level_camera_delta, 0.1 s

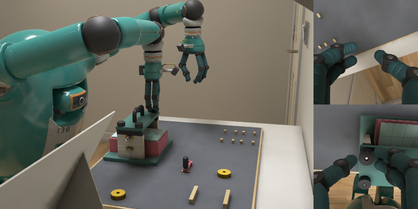R -15 338 1193, 0 100 1, -18 1 -98, 24, tips 0 -21 145, 12 20 146, -12 20 147. L 122 276 1324, 0 100 0, -73 0 69, 25, tips 0 22 146, 12 -20 147, -12 -21 147. Base. Camera 1285, -1 27 96, 100 2 0

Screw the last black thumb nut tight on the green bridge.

R500496501500468500499t500500500i500500500m500500500 L500500500500500500499t500501500i500500501m500500500 B500500500
